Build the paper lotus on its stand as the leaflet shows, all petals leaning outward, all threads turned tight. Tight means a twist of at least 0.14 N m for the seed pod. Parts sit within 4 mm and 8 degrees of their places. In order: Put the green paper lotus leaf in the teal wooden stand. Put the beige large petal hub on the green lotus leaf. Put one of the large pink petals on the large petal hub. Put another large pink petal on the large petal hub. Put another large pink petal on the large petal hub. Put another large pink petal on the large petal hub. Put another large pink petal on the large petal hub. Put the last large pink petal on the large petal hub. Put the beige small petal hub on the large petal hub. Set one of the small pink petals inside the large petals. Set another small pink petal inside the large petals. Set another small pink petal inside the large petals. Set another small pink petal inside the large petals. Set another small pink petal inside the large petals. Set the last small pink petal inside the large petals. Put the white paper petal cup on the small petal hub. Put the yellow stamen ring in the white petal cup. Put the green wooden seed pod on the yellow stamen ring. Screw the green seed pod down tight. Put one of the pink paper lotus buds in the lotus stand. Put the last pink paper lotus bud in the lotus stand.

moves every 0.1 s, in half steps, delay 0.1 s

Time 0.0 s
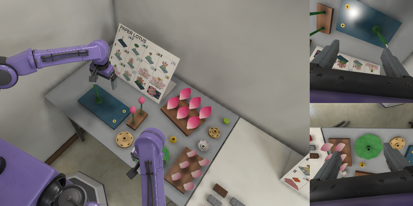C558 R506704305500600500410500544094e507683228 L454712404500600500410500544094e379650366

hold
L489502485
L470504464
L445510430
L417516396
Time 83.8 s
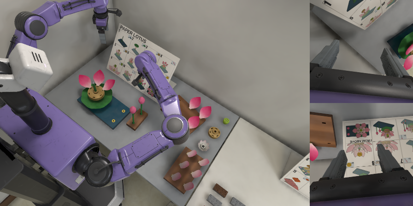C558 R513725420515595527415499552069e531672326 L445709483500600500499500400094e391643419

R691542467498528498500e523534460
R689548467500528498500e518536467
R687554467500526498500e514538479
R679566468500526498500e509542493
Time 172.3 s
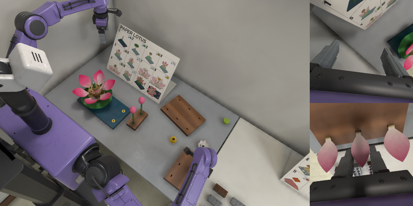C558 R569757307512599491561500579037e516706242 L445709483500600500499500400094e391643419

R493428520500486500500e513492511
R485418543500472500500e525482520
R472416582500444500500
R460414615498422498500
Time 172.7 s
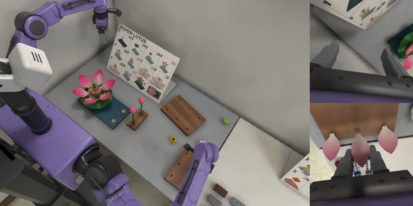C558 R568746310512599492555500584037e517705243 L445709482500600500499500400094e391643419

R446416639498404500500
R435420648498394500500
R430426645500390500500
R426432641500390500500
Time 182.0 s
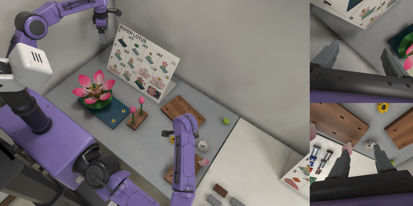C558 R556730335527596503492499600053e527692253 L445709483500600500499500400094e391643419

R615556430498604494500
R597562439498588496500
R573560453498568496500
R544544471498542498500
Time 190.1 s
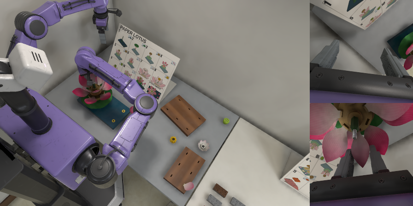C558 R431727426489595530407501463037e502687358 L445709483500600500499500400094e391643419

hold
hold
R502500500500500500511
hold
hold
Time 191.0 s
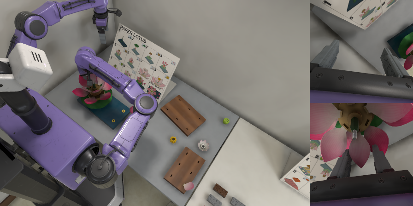C558 R431727426489595530407501462048e502687358 L445709483500600500499500400094e391643419

hold
R500472500
R502446500
R506422498500502500500e496456498
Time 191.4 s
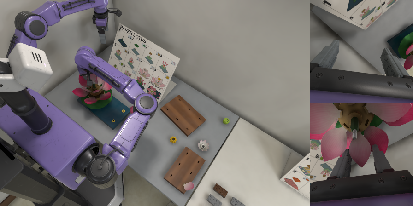C558 R431725426489595530407501462048e502687358 L445709483500600500499500400094e391643419

R518418495500506500500e505456492
R559430488498520500500e530458476
R604448477498536500500e559462456
R649468464496552500500e587462430
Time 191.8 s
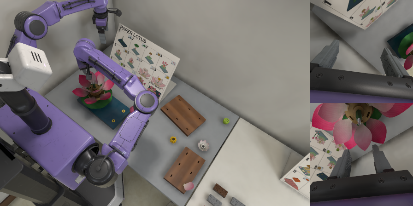C558 R435713425490595530406501467048e503680357 L445709483500600500499500400094e391643419

R674484454496562500500e598472415
R686494443496568500500e601474399
R689502433494572500500e596476388
R688506423494574500500e588482382
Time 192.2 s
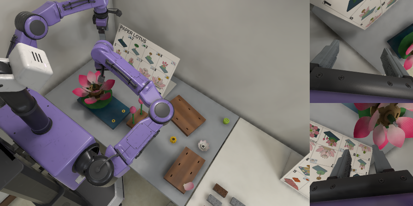C558 R461710419500595530400500498048e517675346 L445709483500600500499500400094e391643419

R684510415494576502505e579486375
R679514406494578502500e569490371
R674518398494580502500e560494366
R668522388494580502500e550500361
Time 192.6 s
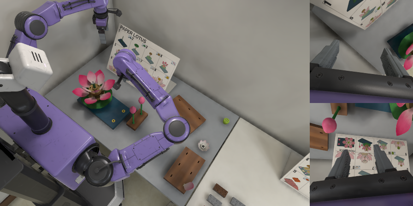C558 R489712406510596526407500537053e530673327 L445709483500600500499500400094e391643419

R661524379494582504500e540506358
R654526368494582504500e530512354
R646528360494582504500e518516355
R635530351496582504500e509528350
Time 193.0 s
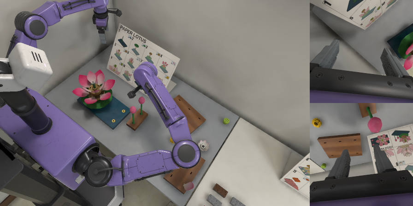C558 R514715388518597517431500572053e537673305 L445709483500600500499500400094e391643419

R625532344496580506500
R616534338496580506500
R608536333496580506500
R596540328498580504500
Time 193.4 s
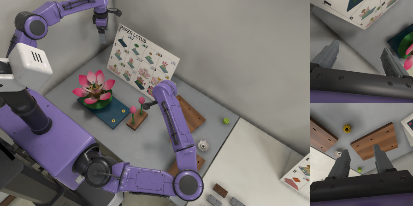C558 R533720365520598508467499594053e538678282 L445709483500600500499500400094e391643419

R587542324498578504500
R577544319498576504500
R569546316498574506500
R559550316500572506500e406570377
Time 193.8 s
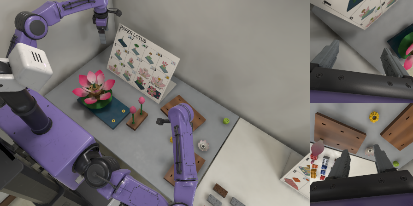C558 R547726338519598499507499600053e531687259 L445709483500600500499500400094e391643419

R553554315500572504500
R545562315500568504500
R537568322498564504500
R524572353498552502500
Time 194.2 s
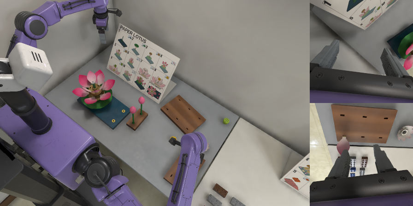C558 R555734311515599494543499590053e516698241 L445709483500600500499500400094e391643419

R516570393498538502500
R508552436
hold
hold
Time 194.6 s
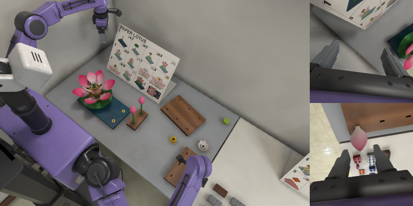C558 R558744294512599491560500580053e503704233 L445709482500600500499500400094e391643419

hold
hold
R500524500
R500548500500502500500
R500570500e490522499
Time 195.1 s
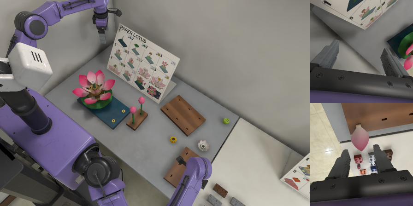C558 R558745293512599491561500580053e502704232 L445709483500600500499500400094e391643419

R500572500e488526499
R498554500
hold
hold
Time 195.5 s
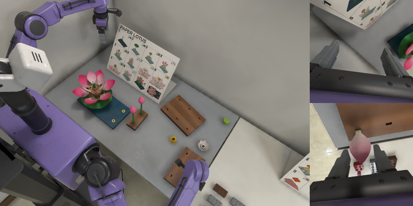C558 R558755293511599490561501579053e501708232 L445709483500600500499500400094e391643419

hold
R500500500
R500500500500498500484
hold
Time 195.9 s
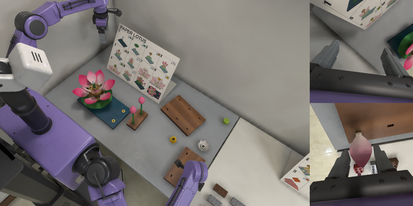C558 R558757293512599490561500579053e500708232 L445709483500600500499500400094e391643419

hold
hold
hold
hold
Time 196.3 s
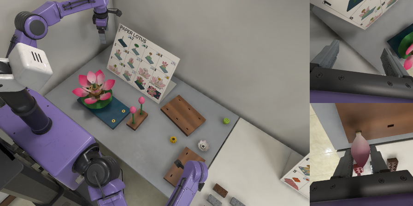C558 R558757293512599491561500579039e500708232 L445709483500600500499500400094e391643419

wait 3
R500496500
R500474500
R500450502
R493428516500492500500
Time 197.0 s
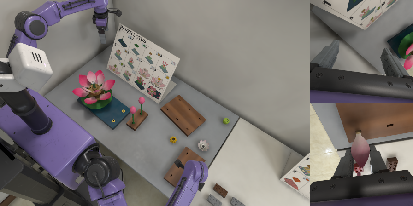C558 R558755293512599491561500579038e500708232 L445709483500600500499500400094e391643419

R484418535500480500500
R465412570500458500500
R449408601500438500500
R431408625500422500500
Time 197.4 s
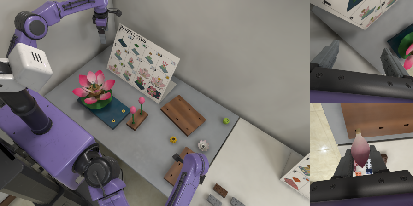C558 R555743299513599492551500586038e504704233 L445709482500600500499500400094e391643419

R420410639500414500500
R414414642500410500500
R408418644500406500500
R404422642500404500500
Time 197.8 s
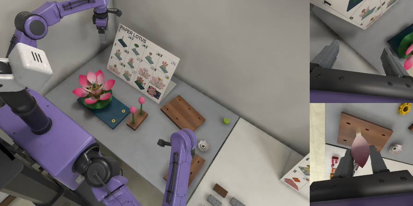C558 R544729320515599499508500600038e515697240 L445709483500600500499500400094e391643419

R398424641500402500500
R392426639500402500500
R388428638500400500500
R382432636500398500500
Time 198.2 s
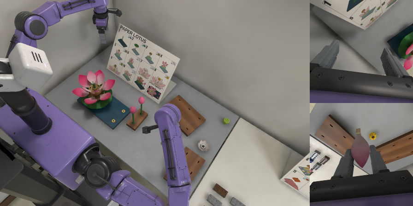C558 R528717341515599506458501591038e529688256 L445709483500600500499500400094e391643419

R378434634500398500500
R372436631502396500500
R367440627502396500500
R363442625502396502500e501442658
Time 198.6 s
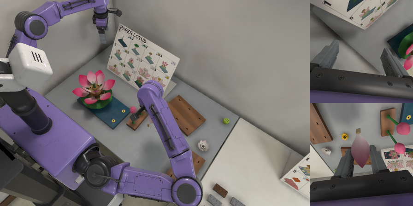C558 R510707361510599512417502556038e537675277 L445709483500600500499500400094e391643419

R357446620502396502500e491456662
R354452616502394502500e476470671
R350456614502394502500e464480668
R344462609502392502500e450490669
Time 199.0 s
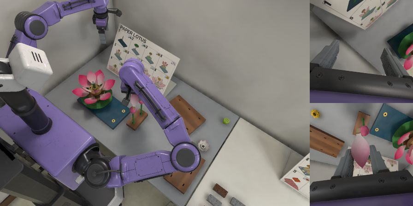C558 R488699380502599515400501504038e536666302 L445709483500600500499500400094e391643419

R340468605502392502500e436500666
R337476599504392502500e420510663
R335486595504394502500e407522658
R333500589504394502500e393532649
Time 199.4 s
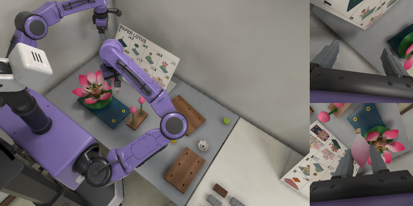C558 R464694395492599514414500449038e527664328 L445709483500600500499500400094e391643419

R332516584502396502500e380542640
R334540577502400502500e375558626
R343564569502406500500e372572609
R368598555504422502500e392592587
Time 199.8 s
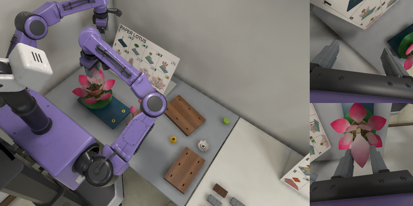C558 R439696408485599507453500411038e509669350 L445709483500600500499500400094e391643419

R399622541504440500500e418604560
R436626526504462502500e453600535
R467610514e481584517
R488574505e496552504
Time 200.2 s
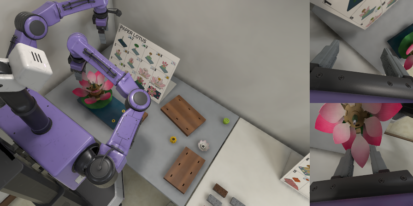C558 R423714414483599503484500401038e495684362 L445709483500600500499500400094e391644419

Re502528500
hold
hold
hold
